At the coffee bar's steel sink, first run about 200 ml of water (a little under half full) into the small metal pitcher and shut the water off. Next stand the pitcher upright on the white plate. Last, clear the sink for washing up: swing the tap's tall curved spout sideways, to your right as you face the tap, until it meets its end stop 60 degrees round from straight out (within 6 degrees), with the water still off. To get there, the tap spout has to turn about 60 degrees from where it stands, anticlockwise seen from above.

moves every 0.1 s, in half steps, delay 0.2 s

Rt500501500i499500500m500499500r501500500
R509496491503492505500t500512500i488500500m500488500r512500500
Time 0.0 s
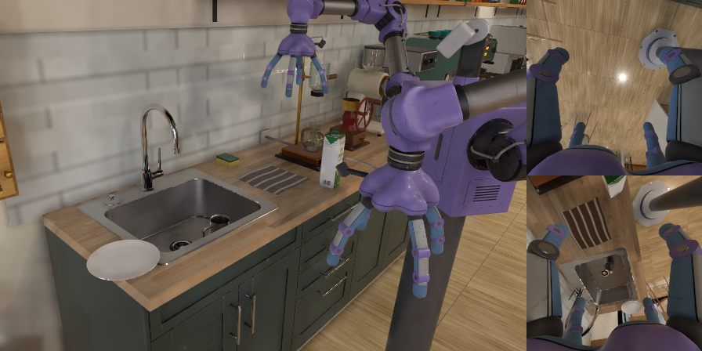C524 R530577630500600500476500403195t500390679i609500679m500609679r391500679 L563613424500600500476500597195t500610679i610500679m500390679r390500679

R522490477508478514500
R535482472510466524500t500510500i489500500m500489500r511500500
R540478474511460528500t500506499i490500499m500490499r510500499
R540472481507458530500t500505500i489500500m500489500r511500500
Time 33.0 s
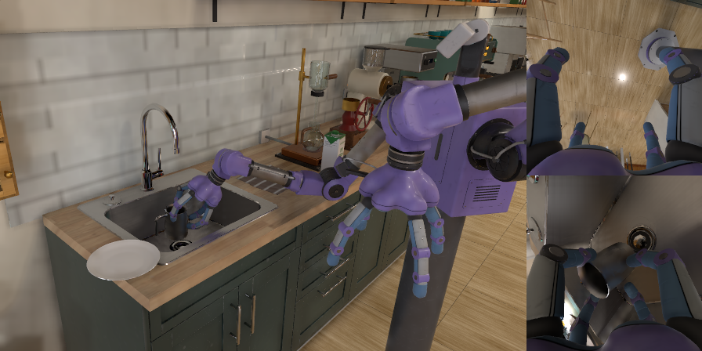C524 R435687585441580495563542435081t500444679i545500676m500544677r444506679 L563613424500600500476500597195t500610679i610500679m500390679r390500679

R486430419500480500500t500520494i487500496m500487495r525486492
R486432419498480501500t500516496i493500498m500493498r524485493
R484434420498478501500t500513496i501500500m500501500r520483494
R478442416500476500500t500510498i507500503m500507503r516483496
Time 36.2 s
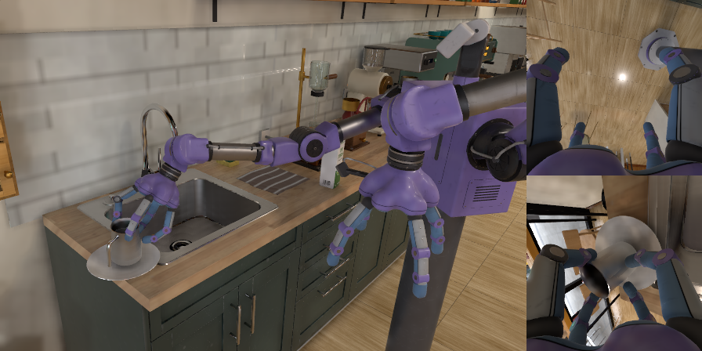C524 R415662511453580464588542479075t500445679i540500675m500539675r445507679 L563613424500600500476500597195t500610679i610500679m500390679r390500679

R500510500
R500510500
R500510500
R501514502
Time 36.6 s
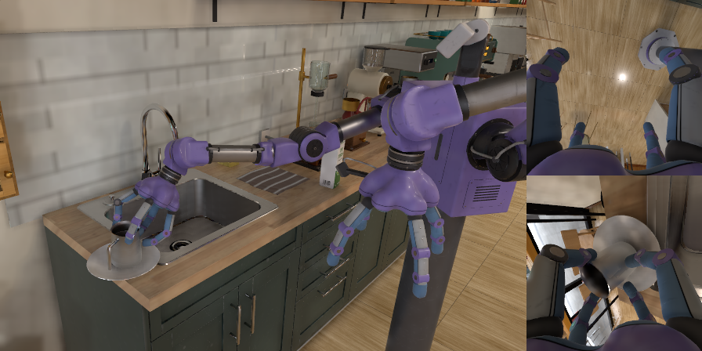C524 R415664511452580463588543479075t500445679i540500675m500539675r445506679 L563613424500600500476500597195t500610679i610500679m500390679r390500679

R502498499
hold
R502496499
hold
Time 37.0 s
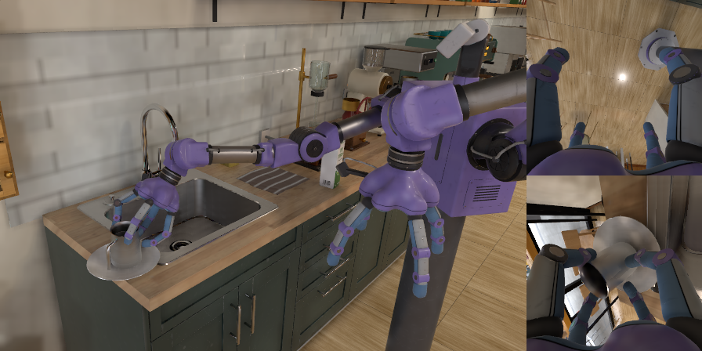C524 R415664511452580463588543479075t500444679i540500675m500539675r444505679 L563613424500600500476500597195t500610679i610500679m500390679r390500679

hold
hold
R500500500t500506499r509496498
Rt500499500r501500500
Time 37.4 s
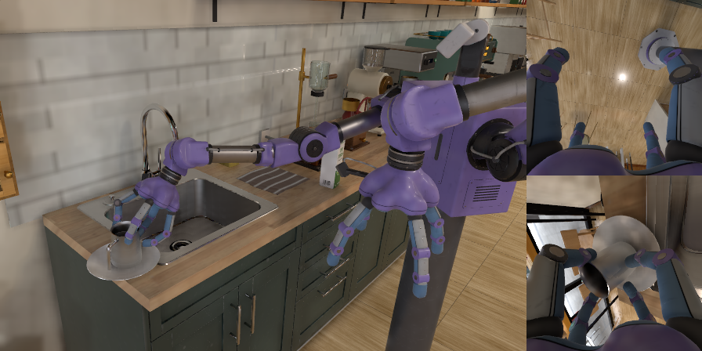C524 R415664511452580464588543479075t500444679i540500675m500539675r444505679 L563613424500600500476500597195t500610679i610500679m500390679r390500679

Rt500498500i502500500m500502500r498500500
R500500500t500496500i505500500m500505500r495498500
Rt500490500i518500502m500519502r489497500
Rt500483499i525500503m500526503r482495499
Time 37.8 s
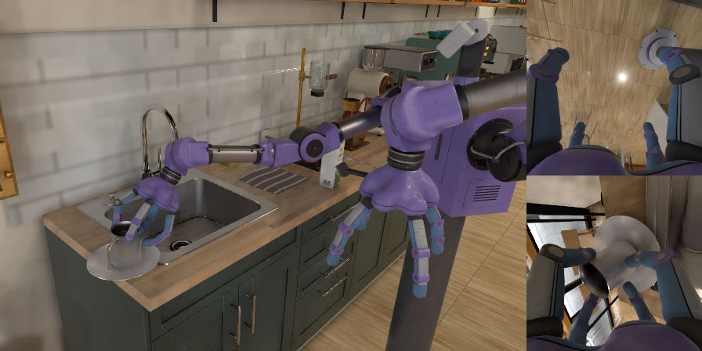C524 R415664511452580463588543479078t500442679i540500675m500539675r443507679 L563613424500600500476500597195t500610679i610500679m500390679r390500679

Rt500483499i523500503m500523503r489496500
Rt500487499i515500502m500515502r495497500
Rt500498500m500507501r501498500
Rt500507501i504500501m500504501
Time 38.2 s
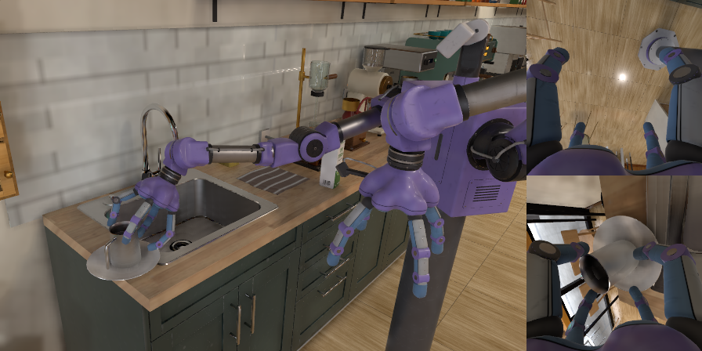C524 R415664511452580463588543479120t500424678i564500678m500564678r429502678 L563613424500600500476500597195t500610679i610500679m500390679r390500679

Ri502500500r501499500
Rt500506500
hold
Rt500502500
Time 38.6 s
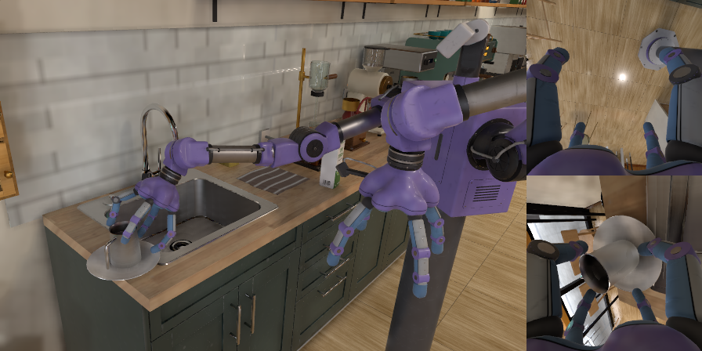C524 R415664511452580463588543479122t500428679i569500679m500569679r430500679 L563613424500600500476500597195t500610679i610500679m500390679r390500679

Rt500503500
hold
hold
hold
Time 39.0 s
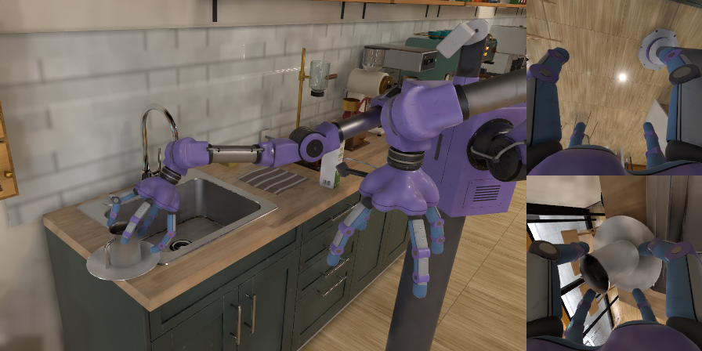C524 R415664511452580463588543479120t500429679i570500679m500569679r430500679 L563613424500600500476500597195t500610679i610500679m500390679r390500679

Rt500502500
hold
hold
R504486507
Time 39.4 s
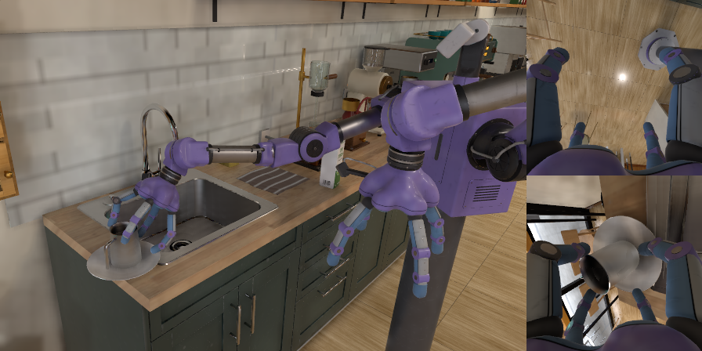C524 R415664511452580463588543479119t500430679i570500679m500569679r430500679 L563613424500600500476500597195t500610679i610500679m500390679r390500679

R509466518t500501500
R519444526500502500500
R523430531500504500500t500499500
R523420542500512500500
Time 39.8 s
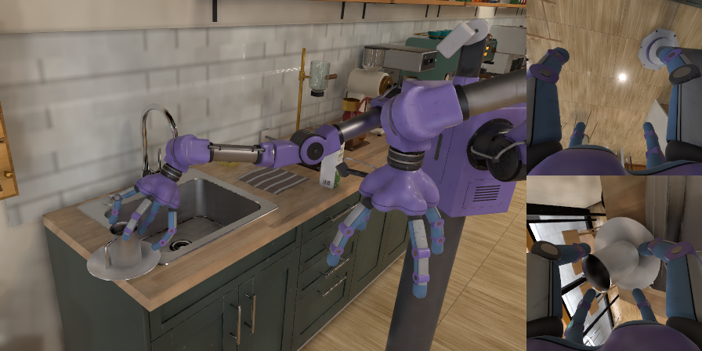C524 R416659514452580463588543478118t500432679i570500679m500569679r430500679 L563613424500600500476500597195t500610679i610500679m500390679r390500679

R518416556502522499500
R513418563502532499500t500499500
R508422566502536499500
R505426570502538499500
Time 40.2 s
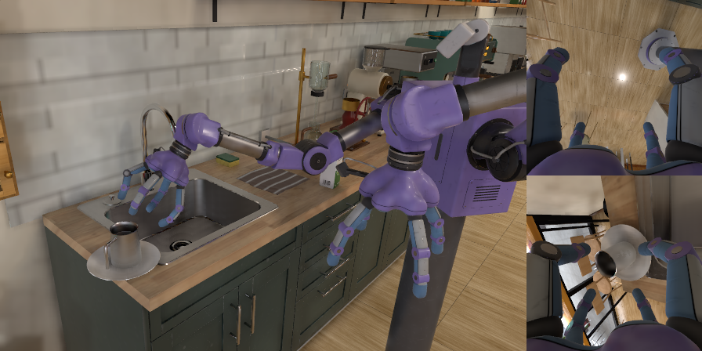C524 R421642524448580469584543468119t500431679i570500679m500569679r430500679 L563613424500600500476500597195t500610679i610500679m500390679r390500679

R505426570502538499500
R504426568502538499500
R504426568502538499500
R504426571503540501500
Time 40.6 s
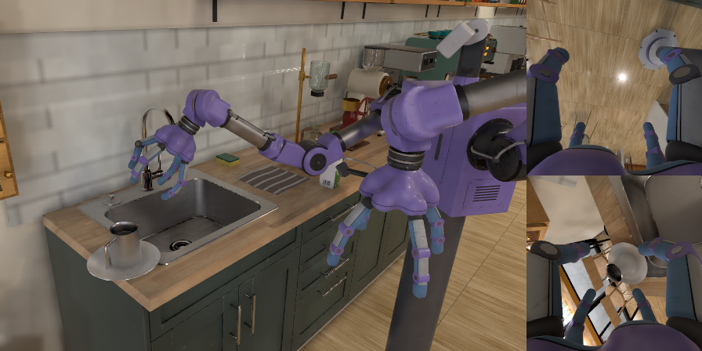C524 R422627538442580485573543447119t500430679i570500679m500569679r430500679 L563613424500600500476500597195t500610679i610500679m500390679r390500679

R503426569503540501500
R504428571502540499500
R505430572502538499500
R506438579502538499500
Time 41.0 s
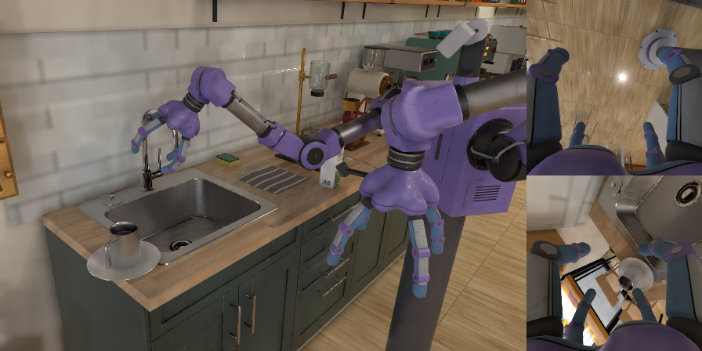C524 R423611553440580502555544429119t500430679i570500679m500569679r430500679 L563613424500600500476500597195t500610679i610500679m500390679r390500679

R508450587500538500500
R508460596500538500500
R507466598500538500500
R508466600499538498500
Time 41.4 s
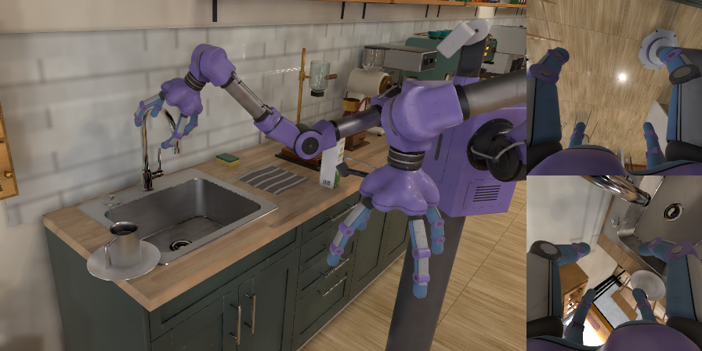C524 R424599571443580519533543416119t500430679i570500679m500569679r430500679 L563613424500600500476500597195t500610679i610500679m500390679r390500679

R508470600499538498500
R504480597500536500500
R500498593500532500500
R489522574500522500500
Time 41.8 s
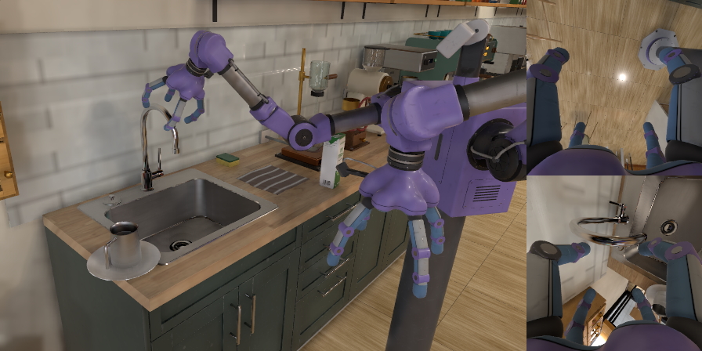C524 R426593593450580533509542410119t500430679i570500679m500569679r430500679 L563613424500600500476500597195t500610679i610500679m500390679r390500679

R481548549500512500500
R477558528
R479552520
R488534511
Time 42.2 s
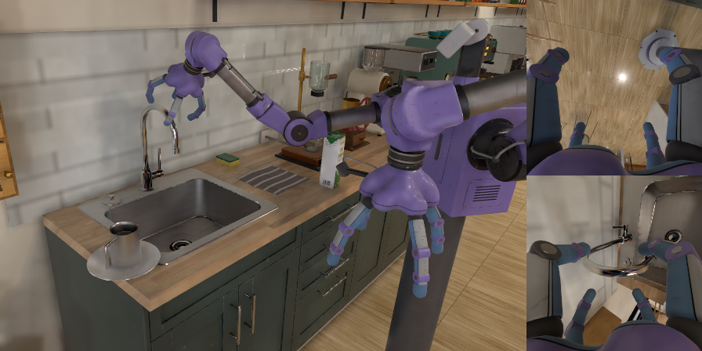C524 R424599607455581539496542409119t500430679i570500679m500569679r430500679 L563613424500600500476500597195t500610679i610500679m500390679r390500679

hold
R500502500
hold
hold
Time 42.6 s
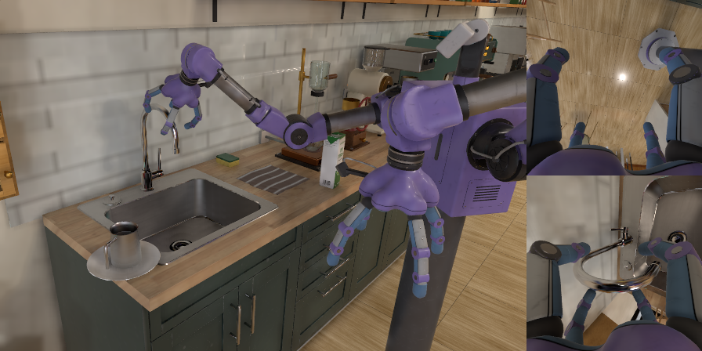C524 R422605609455580539496542409119t500430679i570500679m500569679r430500679 L563613424500600500476500597195t500610679i610500679m500390679r390500679

hold
R510500515500494500500
R521504532500488500500
R526506549499482498500
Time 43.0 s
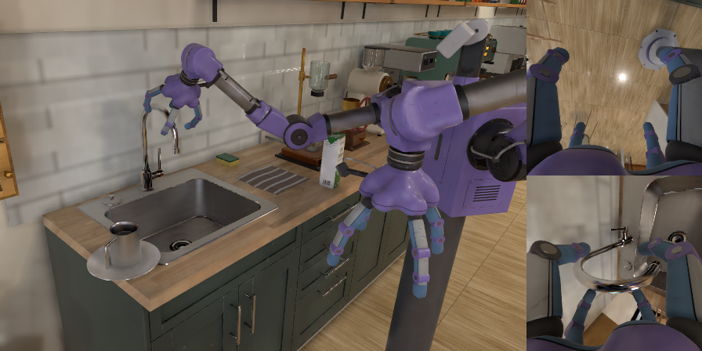C524 R422605609455580539497542409119t500430679i570500679m500569679r430500679 L563613424500600500476500597195t500610679i610500679m500390679r390500679

R526504552499474498500
R522500558500468500500
R520500562500464500500
R512500564499464498500
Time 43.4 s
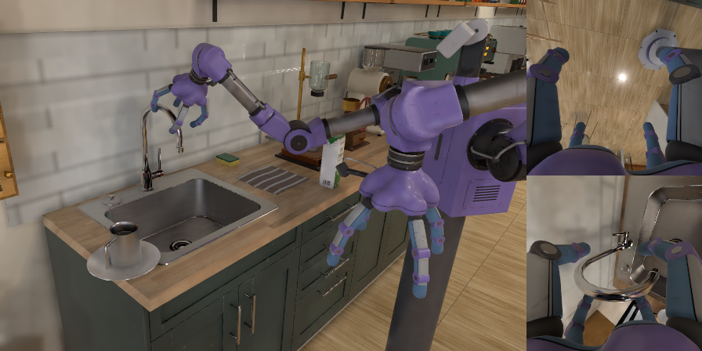C524 R427606619449580531511542410120t500430679i570500679m499570679r430500679 L563613424500600500476500597195t500610679i610500679m500390679r390500679

R506500562499466498500r502498500
R501500561498468501500
R496500556498468501500r502497500
R492498552498472501500
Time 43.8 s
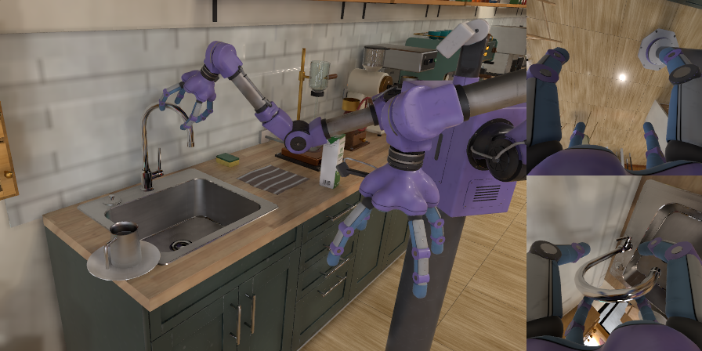C524 R429606631443581517534542416120t500430679i570500679m500570679r429502679 L563613424500600500476500597195t500610679i610500679m500390679r390500679

R489498547498476501500r502496500
R488500541500478500500
R487498534500480500500
R487498527498484501500
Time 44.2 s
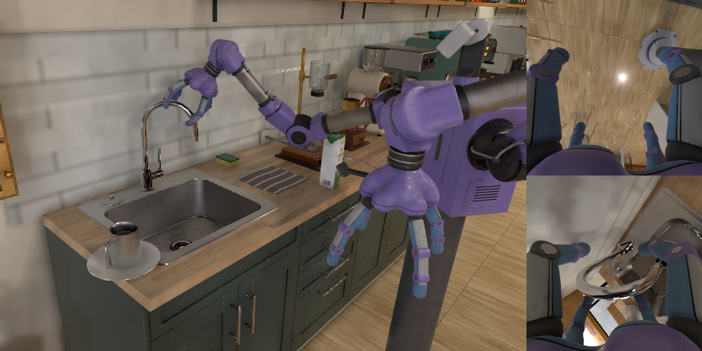C524 R427606641441580505551542425120t500430679i570500679m500570679r430501679 L563613424500600500476500597195t500610679i610500679m500390679r390500679

R490498524498488501500r500497501
R492500520498490501500
R492500515500492500500r500496500
Rr501495500
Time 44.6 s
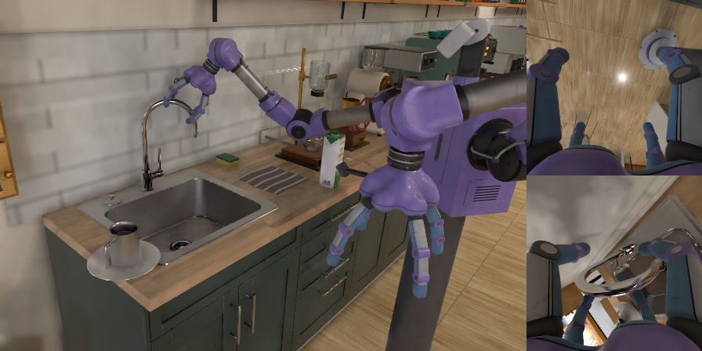C524 R425606646441581498560542432120t500430679i570500679m500570679r431501679 L563613424500600500476500597195t500610679i610500679m500390679r390500679

hold
Rr501493500
Rr502493500
R500500500r502492499
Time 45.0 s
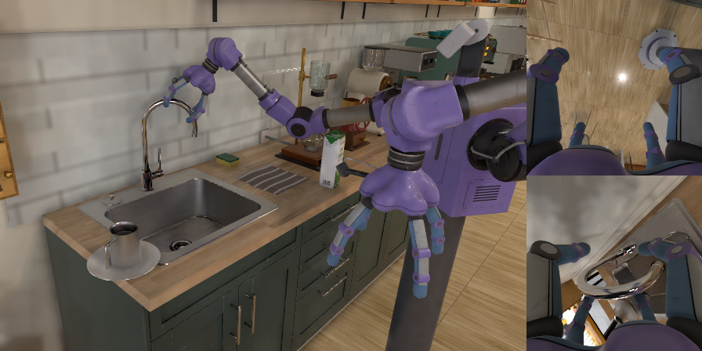C524 R424606647441581496562542434120t500430679i570500679m500570679r429502679 L563613424500600500476500597195t500610679i610500679m500390679r390500679

R504500482498510501500
R512496462498516501500r502492499
R528474460497514499500
R545452474499508498500r500501500
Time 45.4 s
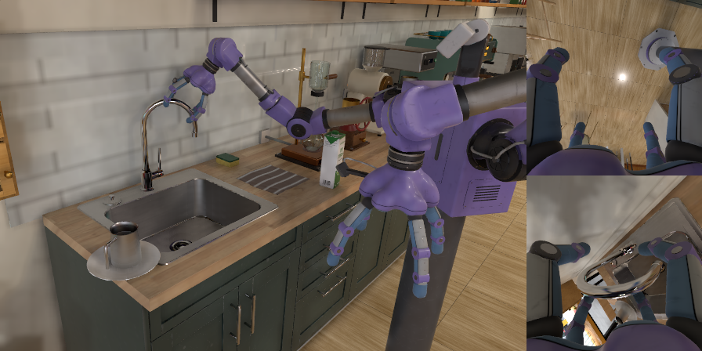C524 R425606645440580498560542432120t500430679i570500679m500570679r431498679 L563613424500600500476500597195t500610679i610500679m500390679r390500679

R552438488r499505500
R554436496
R549440499
R544446502
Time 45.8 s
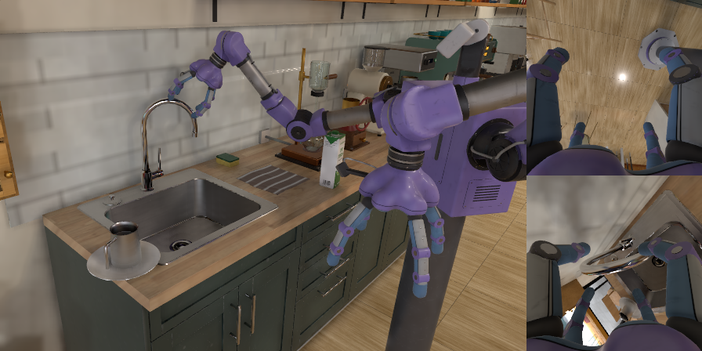C524 R434595640440580500556542429120t500430679i570500679m500570679r431498678 L563613424500600500476500597195t500610679i610500679m500390679r390500679

R534456500
R525468500
R513482500
hold
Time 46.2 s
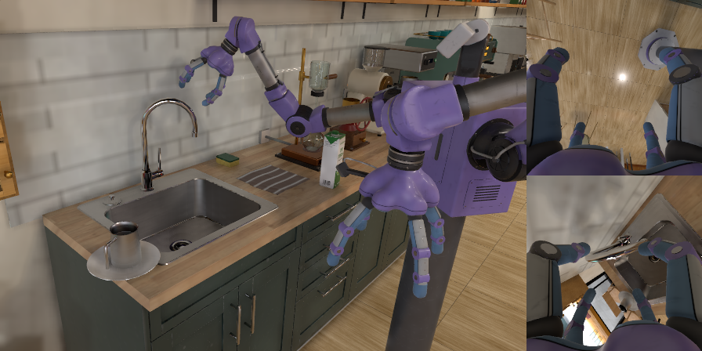C524 R443585640440580500556542429120t500430679i570500679m500570679r431499678 L563613424500600500476500597195t500610679i610500679m500390679r390500679

R500500500
hold
hold
hold
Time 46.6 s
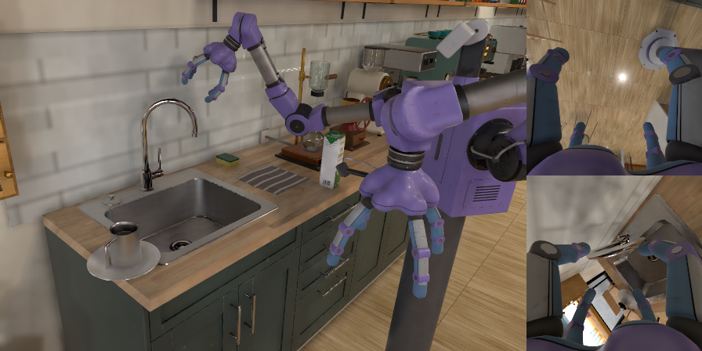C524 R444584640441581500556542429120t500430679i570500679m500570679r431499678 L563613424500600500476500597195t500610679i610500679m500390679r390500679

hold
hold
hold
hold
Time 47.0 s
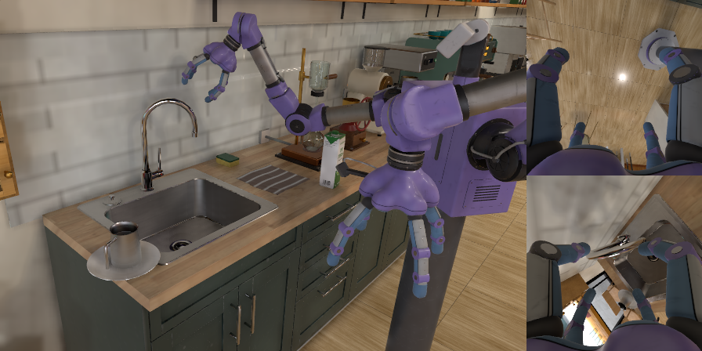C524 R444584640441581500557542429120t500430679i570500679m500570679r431499678 L563613424500600500476500597195t500610679i610500679m500390679r390500679

hold
hold
hold
hold
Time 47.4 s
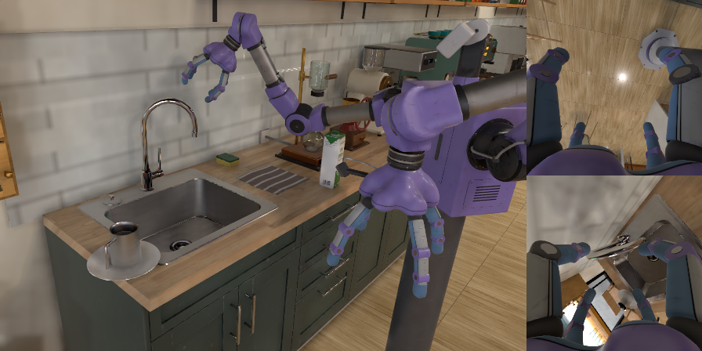C524 R444584640441581500557542429120t500430679i570500679m500570679r431499678 L563613424500600500476500597195t500610679i610500679m500390679r390500679

hold
hold
hold
hold
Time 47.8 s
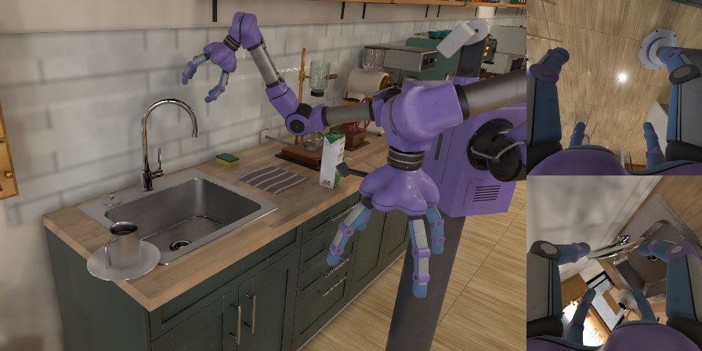C524 R444584640441581500557542429120t500430679i570500679m500570679r431499678 L563613424500600500476500597195t500610679i610500679m500390679r390500679

done
